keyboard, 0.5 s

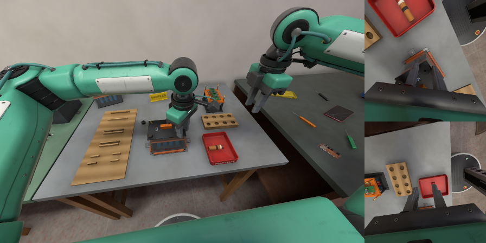R 239 253 331, 0 100 0, 15 0 -99, 31. L 2 341 293, 0 100 0, -57 0 -82, 29. Base. Head -8 45. Camera 458, 0 71 71, 100 0 0

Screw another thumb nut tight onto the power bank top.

L> d1 w1 q64
